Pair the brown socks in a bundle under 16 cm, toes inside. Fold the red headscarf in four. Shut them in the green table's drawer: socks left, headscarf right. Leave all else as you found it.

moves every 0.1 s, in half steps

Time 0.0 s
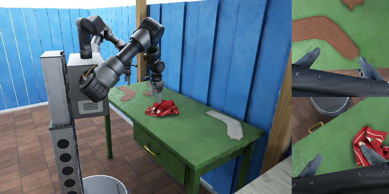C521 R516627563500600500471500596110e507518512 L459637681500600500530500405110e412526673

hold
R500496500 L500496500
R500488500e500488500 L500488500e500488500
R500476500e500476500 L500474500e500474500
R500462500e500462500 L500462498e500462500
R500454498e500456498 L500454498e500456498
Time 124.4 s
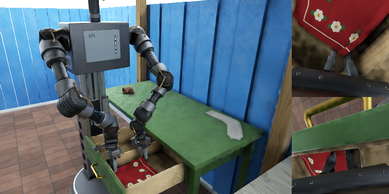C521 R457700483508597479447522582026e421590460 L498700509516598487418521554026e528590543

R498456509 L493454505e518474488
R496416511 L490414510500500502500e535458489
R495394505506496499500 L493392516503488506500e546452496
R491392498512492498500 L496392521504476511500e551452503
R492392489516488497500 L498392523505468517500e552452509
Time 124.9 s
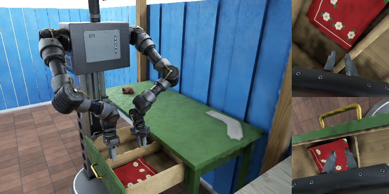C521 R456681484510598483445519582026e419580451 L496680512513598489414517548026e537581542

R491392485518488497500 L500392522506466519500e552444509
R489400484518488497500 L503396526506466519500e553426500
R484412481515486495497 L510404533505466517506e554424508
R474438472509478492500 L524424544507474515500e558434528
R465462464500472488500 L541446557506482511513e563438545
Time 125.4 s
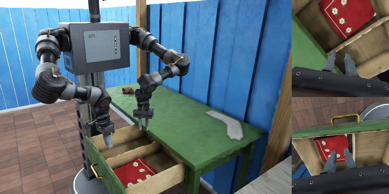C521 R453657479515599497436512575023e407563437 L498656520500600495402501522031e551564545

R456486459495468485497 L562470570505490507500e570450568
R453498456493466485494 L573484578505492507507e570468595
R451506454491466485500 L578492581505494507500e566480612
R452506452491466483500 L578494583505496505507e558478615
R451506454491464483500 L578496583505496505500
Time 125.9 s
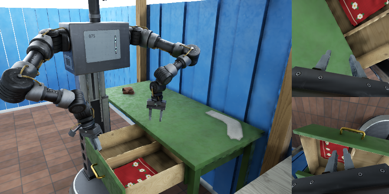C521 R441657468529596497419526553017e378561431 L517651539494600499401495515053e568555568

R451504454491464483495 L576494580505496505507
R448504453491464483500 L574494582505496505500
R450504452493466485497 L566494583505496505507
R450506452493466485500e414478518 L557496587505494505500
R453506454491466483500e426478518 L549496589505494505506
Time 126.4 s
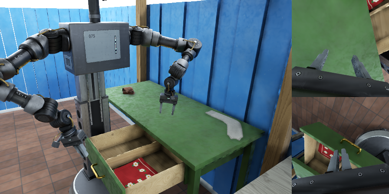C521 R428658456542591502412540524008e351557435 L535649560490599503401489511067e575550599

R453504454491464483500 L537496591503494506500
R451506454491464485500 L527496593499492506506
R450504452491466483500 L514496597497490507500
R451506454491466483492 L506496601495488507505
R451506454491466485500 L495498603493486505500
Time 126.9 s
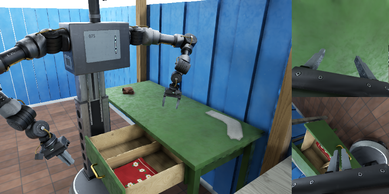C521 R415659444553584509416553493008e337553440 L541649584484599501401484503084e572544630

R453506456494468487500 L486498602491486506505
R470502471496480491500 L477498604491488508500
L473496607493488507505
L471496607493488507500
R500500502e500498500 L471498609493486507506e427456591
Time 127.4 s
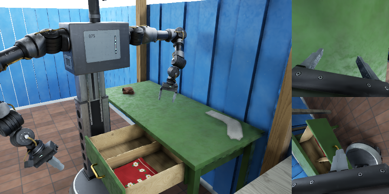C521 R409660438557581515422558479000e334552441 L536648612478597492403478493094e557535660

Re504498497 L469498605493486507500e424458583
L464496602493488505503
L460492603499490496500
L456490602508492486504
L449490599514494479500e420460553
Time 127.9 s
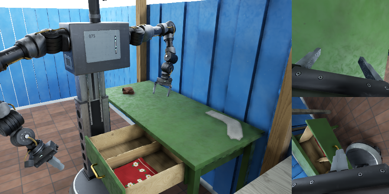C521 R409660438556581515421558479000e334552441 L527647639480597488404478484106e539524677

L447488595516494477503e414464551
L447488587514494477500e407468548
L452488582514496477500e368480557
L462492560511498484500e358498555
L479498530e408510531
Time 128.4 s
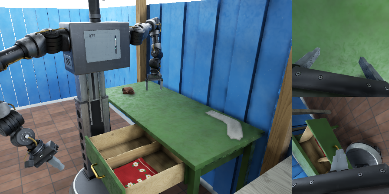C521 R409660438556581515421558479000e334552441 L515644660499600500402499479109e510518691

L495500507e473502509
L504500499500500500500
hold
hold
hold
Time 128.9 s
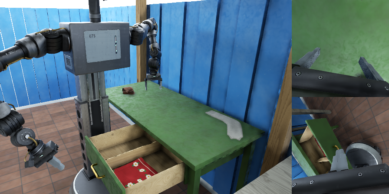C521 R409660438556581515421558479000e334552441 L514644661500600500402500479109e506519692

hold
hold
R500500500 L500500500
hold
hold
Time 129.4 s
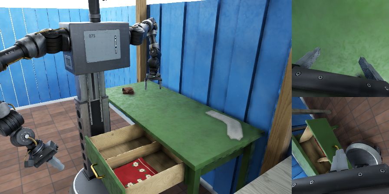C521 R409660438556581515421558479000e334552441 L514644661500600500402500479109e506519692

B497500504
B488500517
R500500502 L500500500 B476499536
R501498504 L495500505 B464498553
R499494508498498500500 B456498564
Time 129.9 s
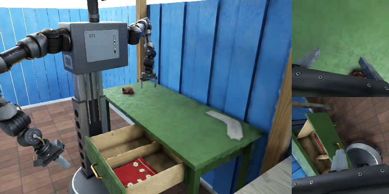C521 R416660444555581520424558473000e341552440 L501644675500600501404500470109e490519706

L493500507 B453497566
R498500500 B455497566
B461498557
B471499541
L505500495 B483499523
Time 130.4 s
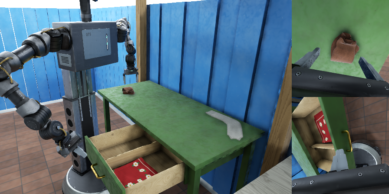C521 R428660462549582531431558456000e357552442 L462644706500600500413500451109e446519733

L506500497
R501502496 L508500497
hold
hold
hold
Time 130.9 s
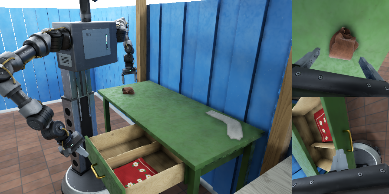C521 R429660462548582532432558455000e357552442 L461644706500600500413500450109e443519734

hold
hold
hold
hold
hold
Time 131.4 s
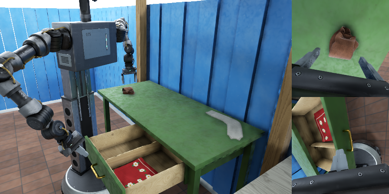C521 R429660463548582532432558455000e358552442 L461644707500600500413500450109e443519734

hold
R500510500e500510500 L500510500e500510500
R500526500e500526500 L500526500e500526500
R500542500e500542500 L500542500e500542500
R500546500e500546500 L500546500e500546500
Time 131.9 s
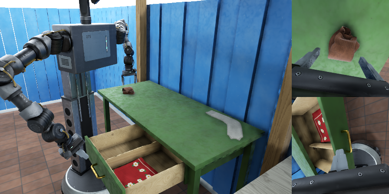C521 R429665463548582532432558455000e358556442 L460649707500600500413500450109e443524734

R500542500e498544500 L500542500e500542500
R500530500e498532500 L500530500e500530500
hold
hold
hold
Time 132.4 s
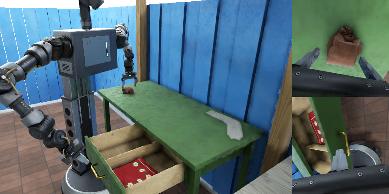C521 R429671463549582531432558455000e357563442 L460655707500600500413500450109e443530734

hold
hold
L495526497e430554497
L488552492e373608487
L486560490e378622476
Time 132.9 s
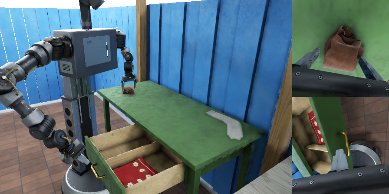C521 R429671463548582532432558455000e358563442 L459662706500600500413500450109e430541733

L489546494e429588477
L497528496e465552484
L502514498e489522494
hold
L498500500500500500460
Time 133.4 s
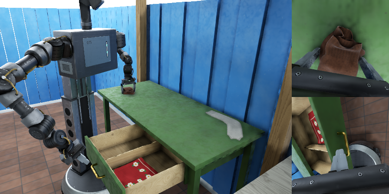C521 R429671463548582532432558455000e357563442 L458667705500600500413500450109e420553730

L498500500500500500490
L500500500500500500490
L502500500500500500490
L502500500500500500490
L500500500500500500490
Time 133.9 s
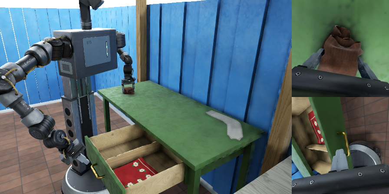C521 R429671463549582532432558455000e357563442 L458667705500600500413500450084e420553730

L500500502500500500490
L500500502500500500490
L500500500500500500490
L500500500500500500490
L500500500500500500490
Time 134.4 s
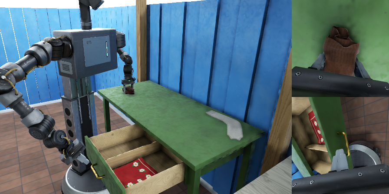C521 R429671463549582532432558455000e357563442 L458667705500600500413500450060e420553730

L500500500500500500490
L500502500500500500490
L500502500500500500490
L500500500500500500490
L500500500500500500490
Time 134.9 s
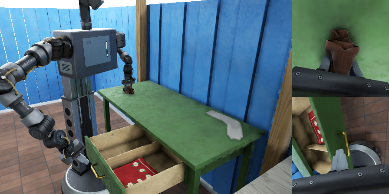C521 R429671463549582532432558455000e357563442 L458667705500600500413500450035e421553730

L500500500500500500490
L500502500500500500490
L500502500500500500490
L500502500500500500490
L500500500500500500490
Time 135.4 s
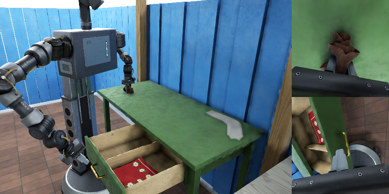C521 R429671463549582532432558455000e357563442 L458667705500600500413500450018e421553730

L500502500500500500491
L500502500500500500491
L500502500500500500492
L500502500500500500492
L500502500500500500492
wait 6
L504460499e525450512
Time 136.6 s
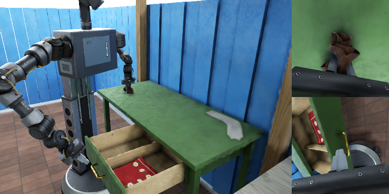C521 R429671463549582532432558455000e357563442 L458667705500600500414500450015e421553730

L513422492e544412520
L536424473493506507500
L563454454484512513500
L582478440479514518500
L590488435477514520500e660512505
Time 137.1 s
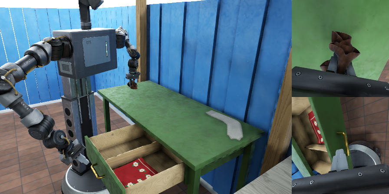C521 R429671462549581532432558455000e357563442 L469653697492599492411489456015e446539735

L588494429479516520500e649524493
L583492423481518518500
L576492419490522510500
L574492415500528500500
L569494410507532495500
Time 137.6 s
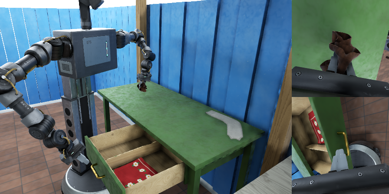C521 R429671463549582532432558455000e357563442 L490651677478596484407475473014e482544729

L564496407507532493500
L562496405507532493500
L559496404507532493500
L555496402509532492500
L551496403509532492500
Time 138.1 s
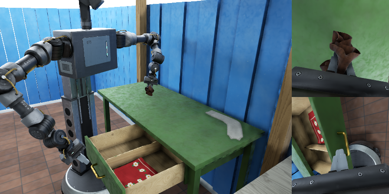C521 R429671463548582531432558455000e357563442 L506650652482598496402482498014e517548706

L541496405507532493500
L531498403507532493500
L516498401504530491500
L504498402501528492500
L492500402497528492500
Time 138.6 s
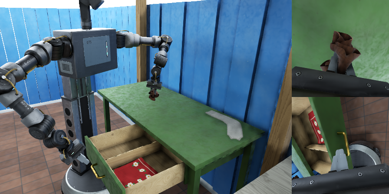C521 R429671463548582532432558455000e357563442 L512649627489599505403488523014e537551674

L482502402493526493500e534508386
L468504402491524496500
L457502400491524496500
L447502400491524494500
L441504401489524494500e500518370
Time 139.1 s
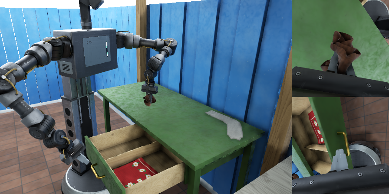C521 R429671463548582531432558455000e357563442 L503650602495600500410495544014e543555643

L437506400489524494500e493510361
L439504400491524494500
L439504400491524494500
L439504401491524494500
L439504401491524494500
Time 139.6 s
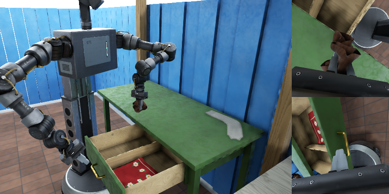C521 R429671462548582532432558455000e357563442 L487652576499600492421504561013e537559609

R501502504500500498500 L439504400491524494500e451510389
R501516514500506488500 L439504401489524494500e445508398
R501530526500512478500 L439504400489524494500e442508407
R500540535499516472500 L439504400491524494500e439510414
R502538534498516470500 L439504400491524494500e436508420
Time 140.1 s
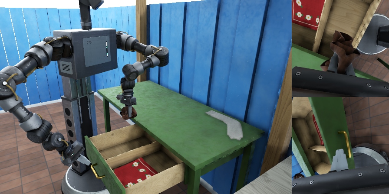C521 R430676467560575528437566459000e355569444 L471653550502599484435513575013e522562583

R502540534498518470500 L439506401489524494500e434506427
R502536532499516472500 L444504409491522494500
R500524520499510482500 L465502441493514497500
R499508508 L485500476
L500498498498502500500
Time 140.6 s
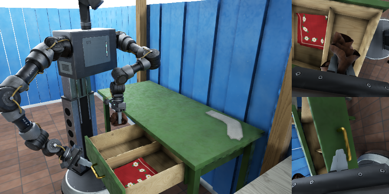C521 R430684473575563520446576465000e354582449 L459654532502598478447520582013e510563570

hold
hold
hold
L502500500
hold
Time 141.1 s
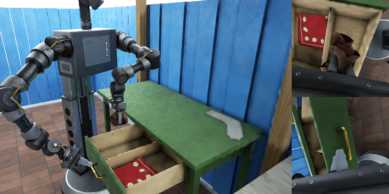C521 R430683473575563520446576465000e354582449 L460654532502598478447520582013e510563571

hold
hold
hold
hold
hold
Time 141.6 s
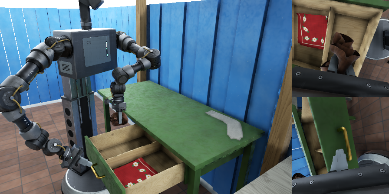C521 R430683473575563520446576465000e354582449 L460654532502598478447520582013e510563571

L500500502
hold
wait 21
L500538500500500498500
L500578502501500496500
L500602502
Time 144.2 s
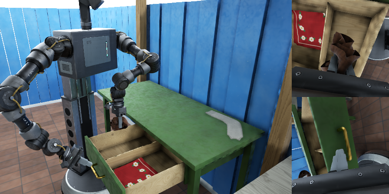C521 R430683473575563520446576465000e354582449 L460664533504598479446520582013e509569571

L500600502502502498500
L500600502502500498500
L500596502501500496500e473576521
L500594502e472572524
L500588502501502496500e470570526
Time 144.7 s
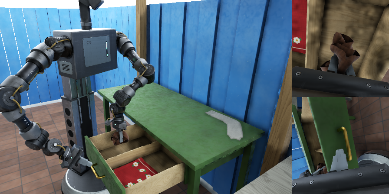C521 R430683473575563520446576465000e354582449 L460689533506598481447520582013e502588576

L500576500503500495500e466562523
L500566502506500497500e463556519
L500556500506500497500e464546513
L498548500506500497500
L498530500
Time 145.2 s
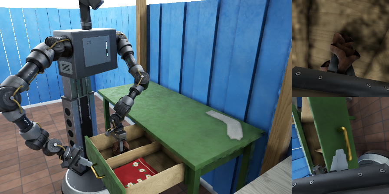C521 R430683473575563520446576465000e354582449 L460705533509599486446517583013e493601580

hold
hold
hold
hold
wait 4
L502500500500500500540
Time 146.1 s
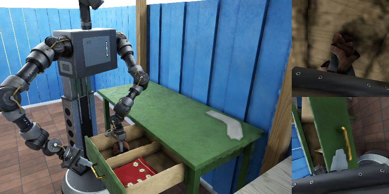C521 R430683473575563520446576465000e354582449 L460705533509599485446517583013e492602580

L500500500500500500540
L500500502500500500540
L500500502500502500540
L500500500500500498540
L500500500500500498538
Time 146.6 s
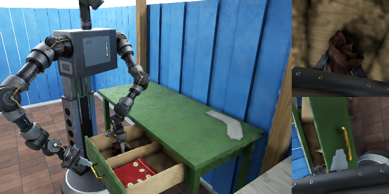C521 R430683473575563520446576465000e354582449 L460705533509599485446517582061e492602580

hold
hold
L500490500
L500456500498500502500
L500420500494502503500
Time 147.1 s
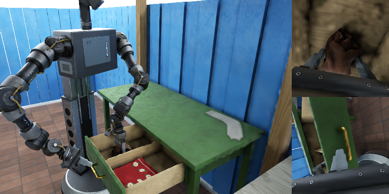C521 R430683473575563520446576465000e354582449 L460702533509598485446517582085e494601580

L502402502492502503500
L503400506494502503500e551454503
L504402511495502505500e549450503
L507402517495502507500
L508402523496502509500
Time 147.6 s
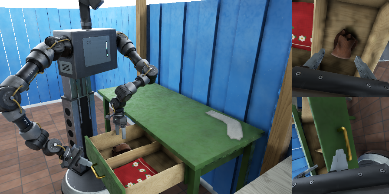C521 R430683473575563520446576465000e354582449 L461677535505598479447520582085e507589582

L511404526496502509500e552432507
L513404528495502507500e551418501
L511414526495502507500e545414500
L505446517e529444501
L501480508
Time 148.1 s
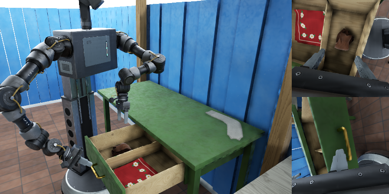C521 R430683473575563520446576465000e354582449 L464655541499597475447521582085e519572583

hold
hold
hold
R522500518 L529488525502494502504
R543500535 L558478548505488503507
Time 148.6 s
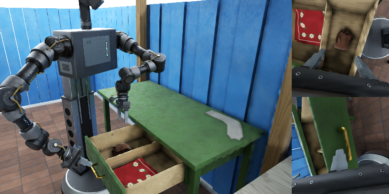C521 R431684474575563520446576465000e355582449 L465654543499597476446520582088e520571584

R557498542 L574472561507486505500
R556498538 L575474563507488505503
R563500543 L572472560507488503500
R581500554502500498500e560532507 L570474558507488503503e548462581
R593500562e571534511 L574474559507488505500
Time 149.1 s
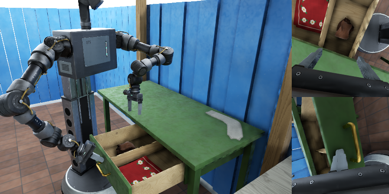C521 R445683484575563519445576465000e364588450 L484647557498598481436513576098e534563603

R602500568e576536516 L579474563507486505503
R605500570e579538522 L577474563507486505500
R602500568e580536524 L572474560507486505503
R600500565e580534528 L572474558507488503500
R600500565e582534534 L574474558507488503503
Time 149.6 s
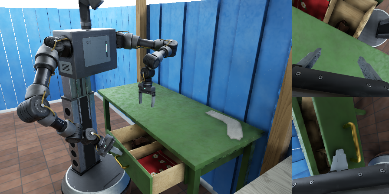C521 R469683499575563520445576465000e383596455 L503640573496599486427507568104e542553627

R601500565e584530537 L574474559507488505500
R602500567e585530541 L574474561507486505503
R601500565e584526545 L574474559507486503500
R597500561e580524548 L569476556505488503500
R586500555e570518548 L545484536
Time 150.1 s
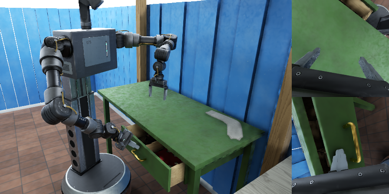C521 R492683514575563520445576465000e403602464 L521633588494599491420501560110e544546648

R574500547e561516544 L519496515502498502500
R562500537
R553500531
R541500525
R536500520
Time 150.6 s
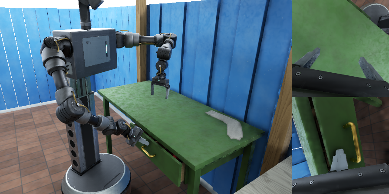C521 R505683523575563520446576465000e414604472 L523632589494599492419500559110e543545650

R530500517 L502502502
R525500514
R520500510
R518500509
R518500507
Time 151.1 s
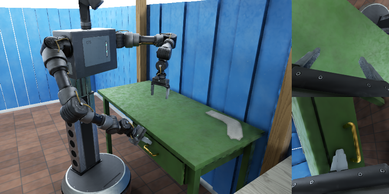C521 R508683525575563520446576465000e417605475 L523632589494599492419500559110e543545650

R518500507
R516500507
R515500505
R515500505
R518500507
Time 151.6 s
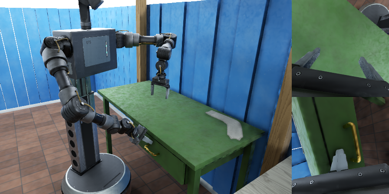C521 R509683526575563520446576465000e418605475 L523632589494599492419500559110e543545650

hold
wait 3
L504502501
L507504503
hold
L507504503
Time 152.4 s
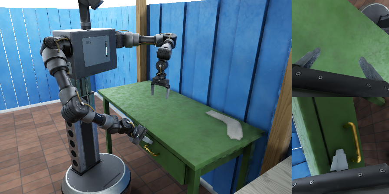C521 R509683526575563520445576464000e418605475 L523633590494599492419500559110e543545651

hold
hold
R488480488
R460460469500500500529
R439446454498496513500e463442423
